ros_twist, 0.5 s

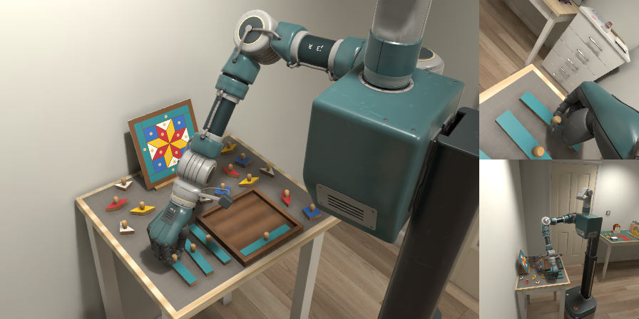R 410 118 30, 0 0 -100, 2 100 0, 4, tips 15 32 124, 16 56 125, 7 44 73, -10 41 65, -21 39 59. Camera -163 673 923, 46 -65 -61, -80 -60 3

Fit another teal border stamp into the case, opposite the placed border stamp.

twist: {linear: {x: -0.001, y: -0.005, z: 0.076}, angular: {x: 0.00, y: 0.00, z: -0.03}}
gripper: {position: 0.000}
thumb: {thumb_x: 0.001, thumb_y: 0.003, thumb_z: 0.000}
index: {index_x: 0.001, index_y: -0.002, index_z: 0.000}
middle: {middle_x: 0.000, middle_y: 0.000, middle_z: -0.008}
ring: {ring_x: 0.000, ring_y: 0.000, ring_z: -0.009}
little: {little_x: 0.001, little_y: 0.002, little_z: -0.007}
